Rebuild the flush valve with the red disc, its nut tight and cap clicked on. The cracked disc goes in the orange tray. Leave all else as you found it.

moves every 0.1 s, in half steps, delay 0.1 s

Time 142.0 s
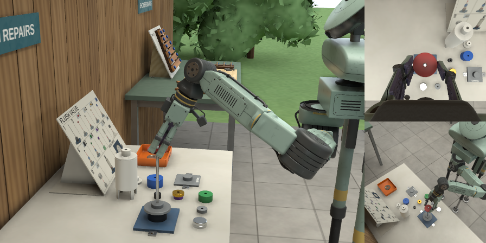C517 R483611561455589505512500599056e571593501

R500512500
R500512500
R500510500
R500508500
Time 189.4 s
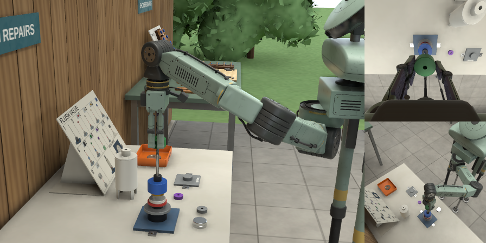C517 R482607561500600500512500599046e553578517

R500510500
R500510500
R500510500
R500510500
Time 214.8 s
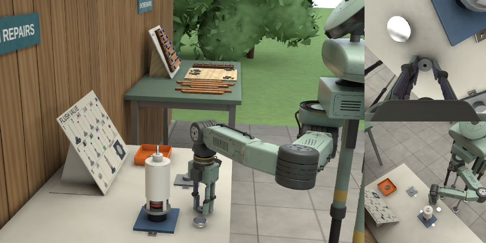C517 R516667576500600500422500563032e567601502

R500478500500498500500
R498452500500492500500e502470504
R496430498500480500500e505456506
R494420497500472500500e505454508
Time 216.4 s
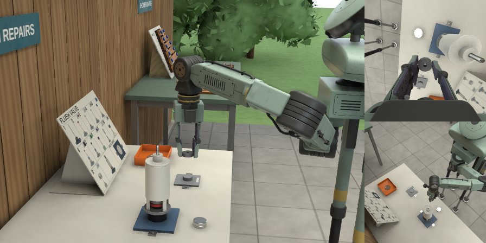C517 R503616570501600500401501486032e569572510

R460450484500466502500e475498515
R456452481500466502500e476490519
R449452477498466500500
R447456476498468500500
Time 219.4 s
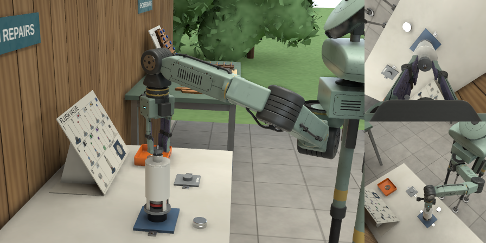C517 R482612561500600500418500442032e558571518

R500508500
R500500500
hold
hold
hold
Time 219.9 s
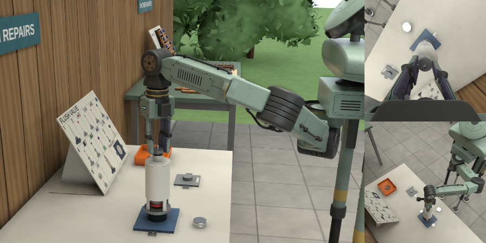C517 R482612561500600500418500442032e558571517

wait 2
R500502500500546500500
R500502500500590500500e489528491
R500502500500604500500
R500502500500608500500e487532493
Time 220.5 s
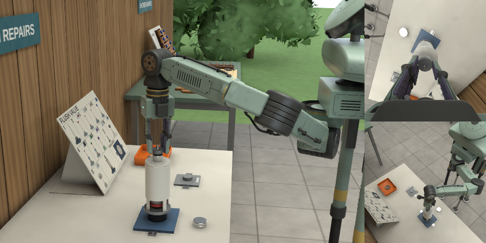C517 R482612562500600500404500472032e557574517

R500502500500608500500
R500502500500608500500e487528495
R500502500500608500500e494510499
R500502500500608500500e500498500
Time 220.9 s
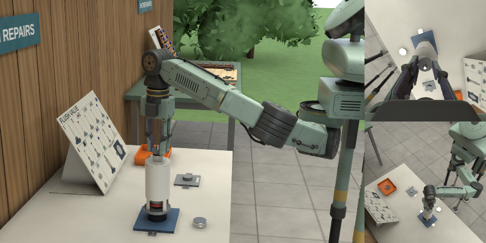C517 R482612562500600500414500550032e554580515

R500502500500610500500e498508498
R500502500500606500500e500498500
R500502500500606498500e498498502
R500502500500606500500e496506500
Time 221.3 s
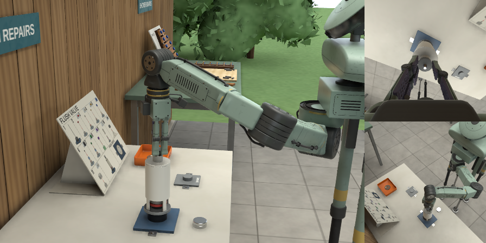C517 R482612562500600500478500598032e554580515

R500502500500608500500e502498500
R500502500500606500500e500500500
R500502500500608500500e500494502
R500502500500608500500e500498500
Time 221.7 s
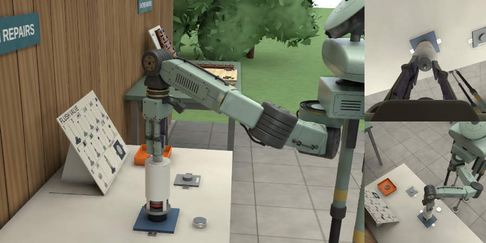C517 R482612561500600500555500584032e554581515

R500502500500610500500e496504500
R500502500500610500500e500498500
R500502500500606500500e498504500
R500502500500608500500e500500500
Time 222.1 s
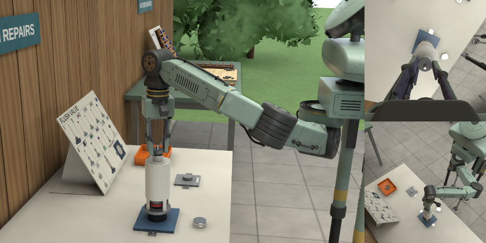C517 R482612561500600500598500518032e554580515

R500502500500610500500e502498500
R500502502500608500500e498508498
R500502502500606500500e500500500
R500502502500608500500e500500500
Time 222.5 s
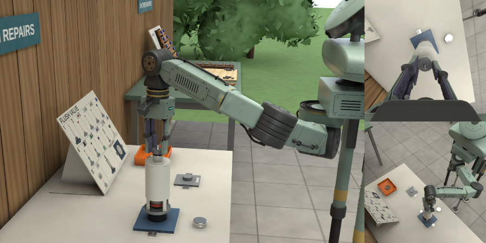C517 R482612561500600500581500441032e554581515

R500502500500608500500e498506498
R500502500500608500500e502498500
R500502500500608500500e498504500
R500502500500600500511
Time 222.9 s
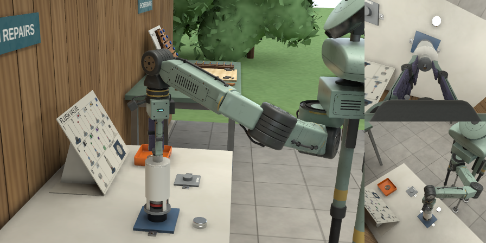C517 R482612561500600500512500401032e554580515

R500502500500562500500e494514499
hold
R502498500500504500500
R500500500500492500500
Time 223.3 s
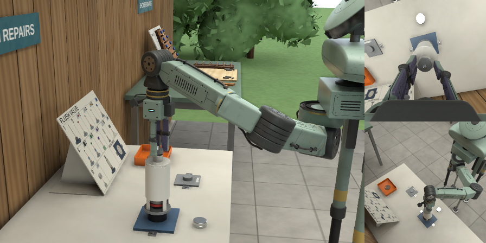C517 R482613561500600500465500406043e553583515

R500500500500454500500
R500500500500414500500e508476503
R500500500500396500500
R500500500500390500500e515470504
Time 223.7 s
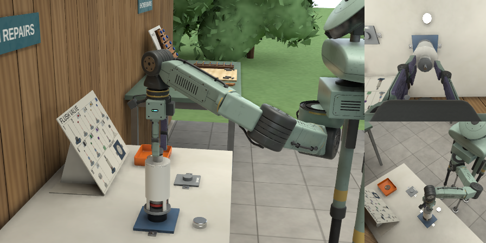C517 R482612561500600500497500400043e554581515

R500500500500392500500
R502498500500392500500e515468506
R502500500500392500500e517466506
R500500500500390500500e510482503
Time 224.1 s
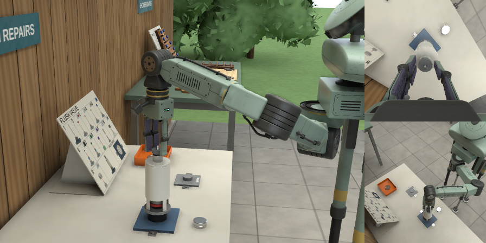C517 R482613561500600500571500429043e557574516

R500500500500392500500
R498500502500392500500e500504498
R500500502500390500500
R500500500500394500500e500506498
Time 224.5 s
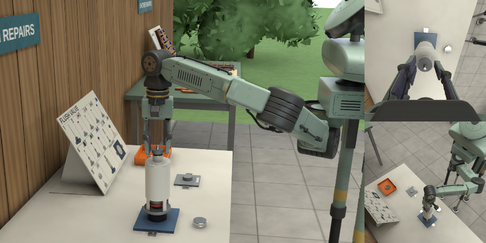C517 R482612561500600500600500505043e558572517

R500500500500392500500
R498500500500392500500e502498500
R500498500500392500500e498502498
R500500500500392500500
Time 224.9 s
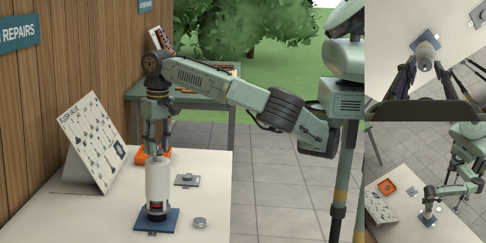C517 R482612561500600500565500576043e558571517

R500502500500390500500e500506498
R500500500500392500500
R500500500500392500500e498502500
R500498500500392500500
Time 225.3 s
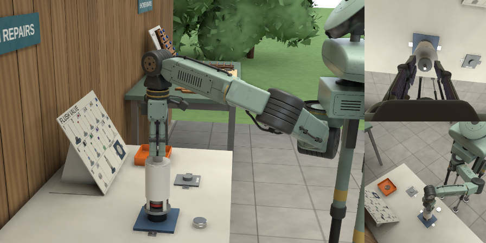C517 R482613562500600500489500599043e558572517

R500500500500390500500e498506498
R500500500500390500500
R498502500500390500500e496506498
R500500500500390500500
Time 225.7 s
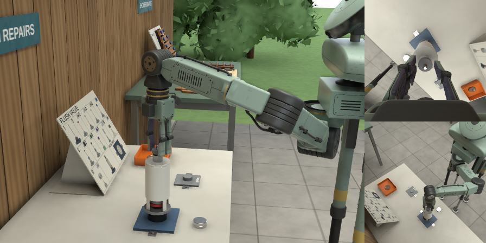C517 R482612562500600500421500561043e558572517

R500500500500392500500e500500500
R500500500500394500500e500500500
R500500500500392500500
R500500498500400500478
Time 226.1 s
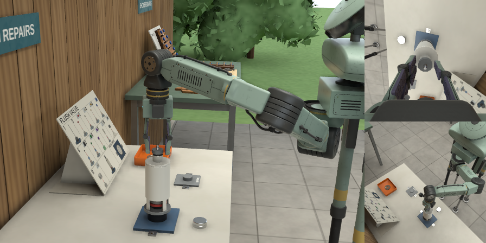C517 R482612562500600500402500483043e558572517

R500500498500432500500
R500500500500472500500
hold
hold
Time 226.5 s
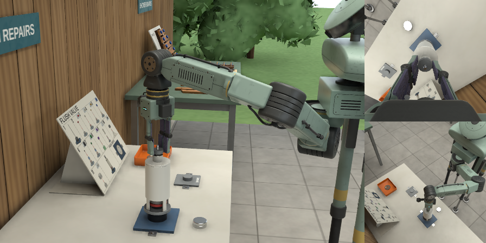C517 R482612561500600500422500437033e559569518

hold
hold
R500500500500546500500e498510496
R500500500500592500500
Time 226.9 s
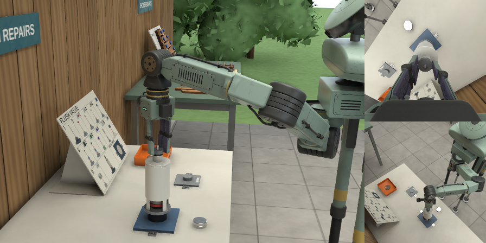C517 R482612561500600500423500437032e559568518

R500500500500606500500e487532491
R500500500500606500500
R500500500500608500500e485530494
R500500500500608500500
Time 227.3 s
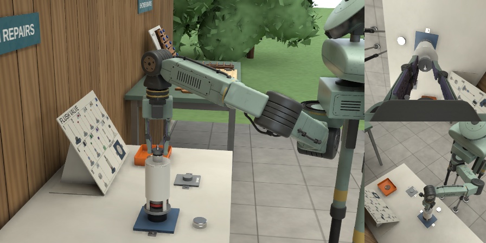C517 R482612561500600500400500507032e556575516

R500500500500610500500e487528495
R500500500500608500500
R500500500500608500500e498502500
R500500500500610500500e502496500
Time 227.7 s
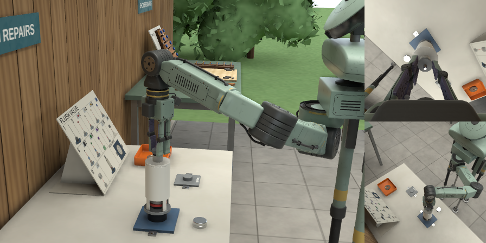C517 R482613561500600500436500577032e554581515

R500500500500610500500e498504500
R500500500500610500500e500498500
R500500500500608500500e500500500
R500500500500610500500e502492502
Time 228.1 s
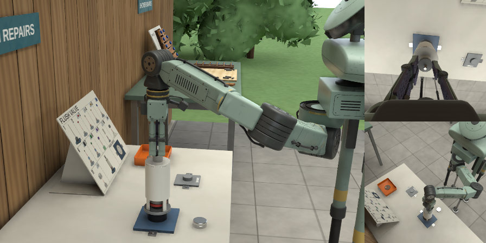C517 R482613561500600500513500599032e554581515

R500500500500608500500e502498500
R500500500500610500500e496504500
R500500500500610500500e500498500
R500500500500612500500e498502500
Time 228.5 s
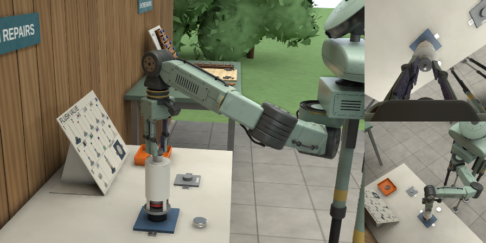C517 R482613561500600500581500558032e554581515

R500500500500610500500e500500500
R500500500500608500500e498498502
R500500500500610500500e500500500
R500500500500608500500e502494502
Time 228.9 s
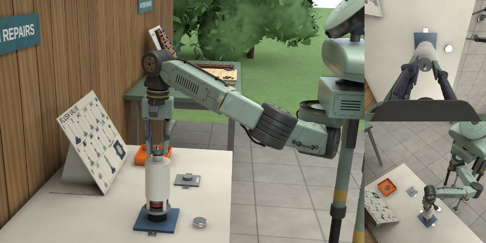C517 R482613561500600500598500479032e554581515

R500500500500608500500e498502500
R500500500500608500500e498500500
R500500500500612500500e502496500
R500500500500608500500
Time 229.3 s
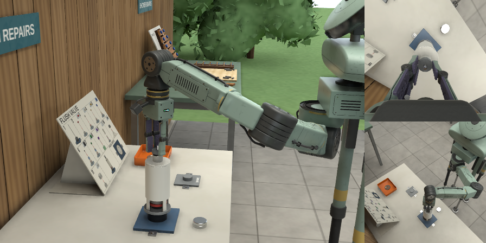C517 R482613561500600500551500414032e554581515

R500500500500608500500e488522499
R500500500500602500511e494510501
R500500500500564500500
hold
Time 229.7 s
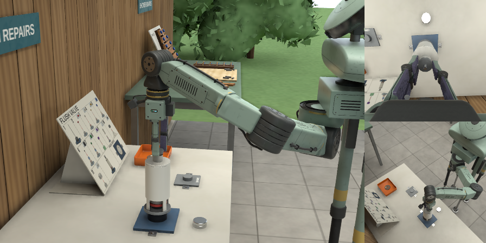C517 R482613561500600500474500403032e553583515

hold
R500500500500492500500
R500500500500454500500e508482501
R502500500500414500500
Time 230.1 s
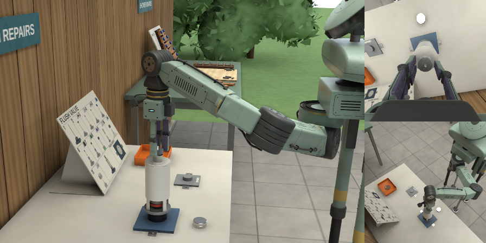C517 R482613561500600500467500406043e553583515

R502498500500394500500e514470502
R500500500500394500500e515468504
R500500500500392500500
R500500500500390500500e515468506
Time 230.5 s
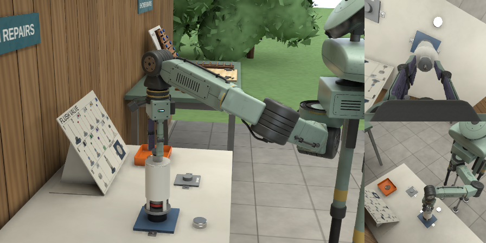C517 R482613561500600500537500407043e556577515

R500500500500390500500
R500498500500394500500e504490504
R500500500500390500500
R500500500500390500500e502498500
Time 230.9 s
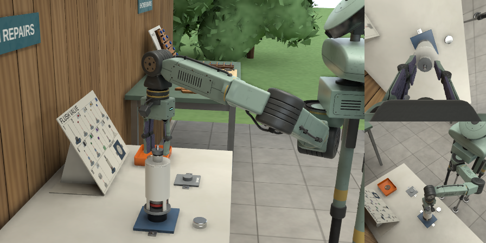C517 R482613561500600500593500463043e558572517

R500498500500392500500
R500500502500394500500e500504498
R500502500500392500500
R500502500500392500500e498506498
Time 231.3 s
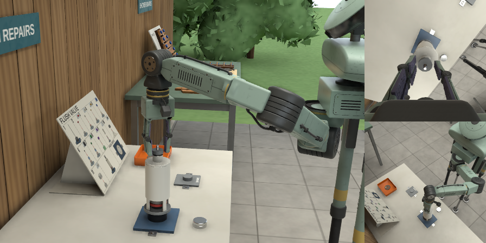C517 R482612561500600500590500544043e558572517

R500498500500390500500
R498500500500394500500e502496502
R500500500500394500500e498504500
R500500500500392500500
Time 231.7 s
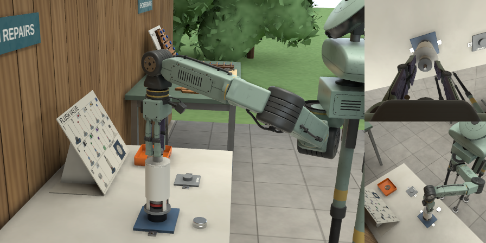C517 R482613561500600500530500596043e558571517

R500500500500392500500e498504498
R500500500500394500500
R500502500500394500500e498506498
R500500500500392500500
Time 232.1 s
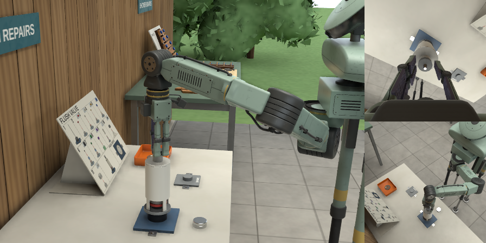C517 R482613561500600500451500587043e558571517

R500500500500390500500e498504498
R500498500500392500500
R500500500500392500500e498504498
R500500500500392500500
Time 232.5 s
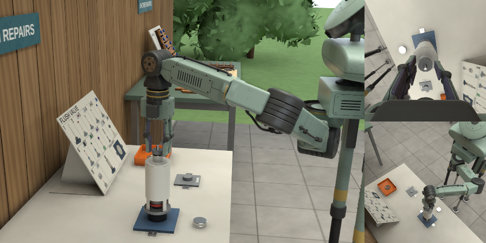C517 R482613561500600500403500523043e558571517

R498502500500394500500
R500500498500398500478
R500498498500432500500
R500498500500472500500
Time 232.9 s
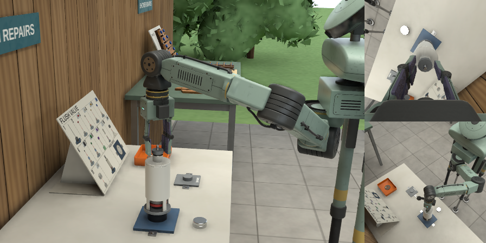C517 R482613561500600500415500447042e559569518

R500500500
hold
hold
R500500500500544500500e498510496
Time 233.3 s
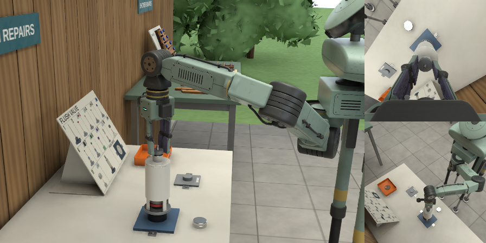C517 R482613561500600500422500437032e559568518

R500500500500590500500
R500500500500608502500e487532489
R500500500500610502500
R500500500500608500500e487530493
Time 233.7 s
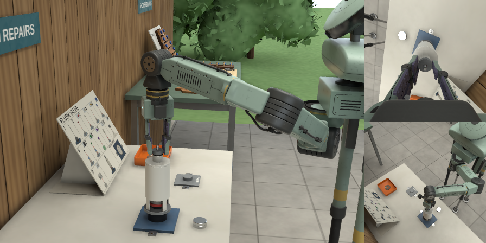C517 R482613561500600500401500486032e557573517

R500500500500608500500
R500500500500608500500e487530495
R500500500500608500500
R500500500500612500500e496510498
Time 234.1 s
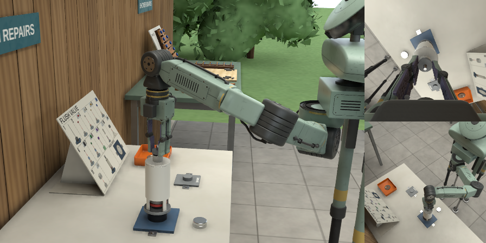C517 R482613561500600500422500562032e554579515

R500500500502612500500e506496497
R500500500502608500500e502500498
R500500500502608500500e504496500
R500500500502606500500e502504498
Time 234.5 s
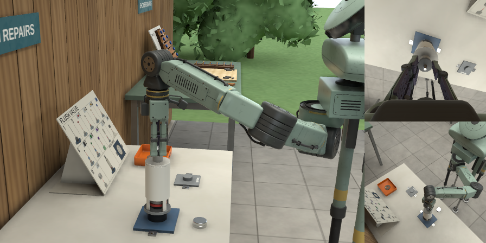C517 R482613561500600500494500600032e554581515

R500500500502610500500e502502498
R500500500502610500500e502500498
R500500500502608500500e498510498
R500500500500610500500e502500500
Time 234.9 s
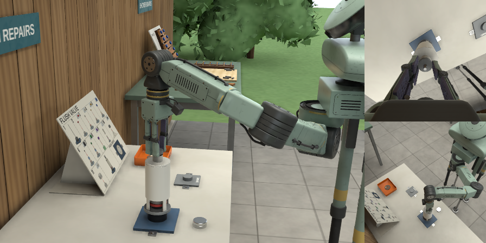C517 R482613561500600500568500573032e554580515

R500500500500610500500e500500500
R500500500500610500500e502496500
R500500500500608500500e502496500
R500500500500608498500e496508500
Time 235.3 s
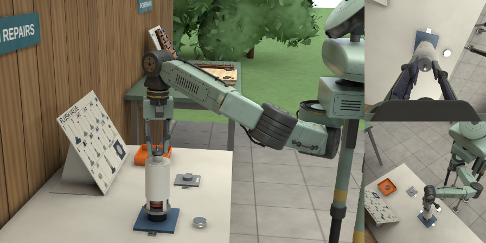C517 R482613561500600500600500499032e554581515

R500500500500608498500e500496502
R500500500500608500500e500498500
R500500500500608500500e496506500
R500500500500610500500e498498502
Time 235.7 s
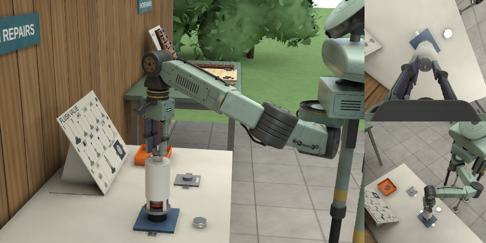C517 R482613561500600500568500427032e554581515

R500500500500610500500e498502500
R500500500500610500500e492516499
R500500500500602500511
R500500500500564500500
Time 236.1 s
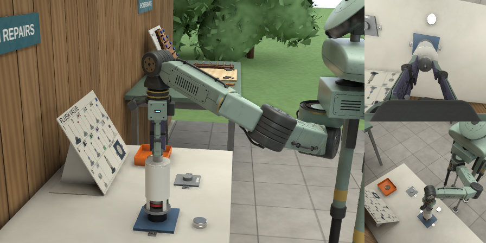C517 R482613561500600500492500400032e553583515

hold
hold
R500500500500492500500e506490499
R500500500500454500500e508482501
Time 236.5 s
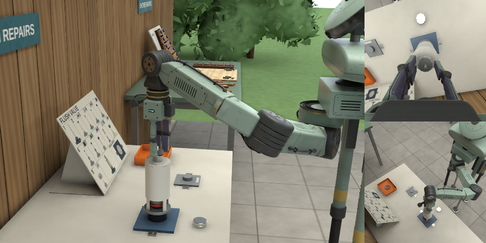C517 R482613561500600500464500407043e552585515

R500500500500414500500
R500500500500398500500e510476503
R500500500500392500500
R502500500500392500500e515468504
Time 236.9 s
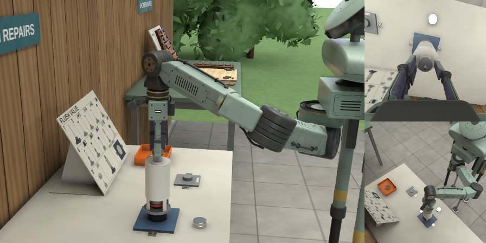C517 R482613561500600500516500401043e554581515

R500500500500392500500
R500500500500392500500e515468506
R500500500500394500500
R500498500500392500500
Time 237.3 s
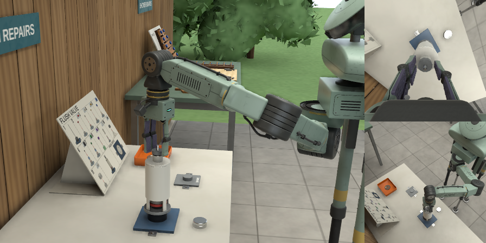C517 R482613561500600500583500444043e557575516

R500500500500392500500e504492502
R500500500500396500500e498504498
R500500500500394500500
R500500500500394500500e502496502
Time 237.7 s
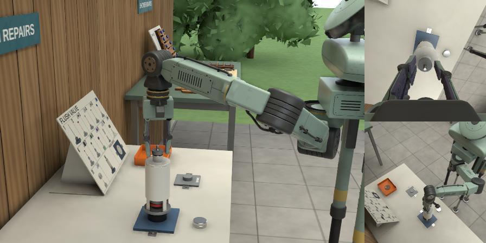C517 R482613561500600500598500522043e558572517

R500500500500392500500e498504498
R500500500500394500500
R500500500500394500500e498504498
R500500500500394500500
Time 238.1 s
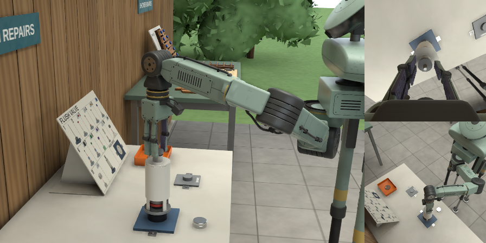C517 R482613561500600500552500586043e558571517

R498502500500392500500e498506500
R500500500500392500500
R500500500500394500500e498506498
R500498500500394500500
